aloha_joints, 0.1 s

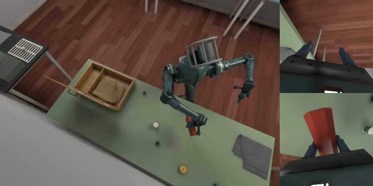R joints 117 21 -114 79 -66 86 51, 518 -118 972, 0 -9 -100, 1 -100 9, 59. L joints 86 103 -78 131 79 -87 64, 324 446 923, 25 18 -95, -58 81 0, 89. Torso joints 309. Base. Camera 705 -564 2235, -40 4 -91, 14 99 -1
[1.494, 1.793, -1.362, 2.293, 1.387, -1.524, 1.122, 0.81, 2.042, 0.360, -1.992, 1.384, -1.149, 1.508, 0.896, 0.53, 0.309, 0.000, 0.000, 0.000]

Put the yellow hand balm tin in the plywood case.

[1.494, 1.794, -1.362, 2.294, 1.387, -1.523, 1.122, 0.81, 2.042, 0.360, -1.992, 1.384, -1.149, 1.509, 0.895, 0.47, 0.309, 0.000, 0.002, -0.022]
